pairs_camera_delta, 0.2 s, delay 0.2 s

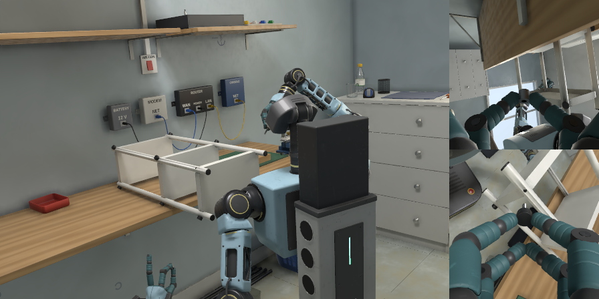R 166 -88 1588, -48 85 -21, -87 -48 1, 12, tips 19 -14 131, 19 15 131, -19 8 128, -19 -4 128. L -195 404 1424, 19 -68 71, -32 -73 -61, 112, tips 19 90 116, 19 -92 115, -19 -12 131, -19 13 130. Base. Camera 1346, -8 -97 -23

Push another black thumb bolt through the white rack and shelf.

R: position x=+0 y=+6 z=+0 rotation rx=-1.4 ry=-6.2 rz=+0.1 grip=-12 thumb thumb_x=+0 thumb_y=+10 thumb_z=-4 index index_x=+0 index_y=-17 index_z=-7 middle middle_x=+0 middle_y=-7 middle_z=-3 ring ring_x=+0 ring_y=+7 ring_z=-3 | L: position x=+32 y=-49 z=-61 rotation rx=-6.1 ry=+8.0 rz=+13.0 thumb thumb_x=+0 thumb_y=+2 thumb_z=-2 index index_x=+0 index_y=+0 index_z=+0 middle middle_x=+0 middle_y=+10 middle_z=-4 ring ring_x=+0 ring_y=-8 ring_z=-3 | base forward=+0 left=+0 turn_left=+0.0
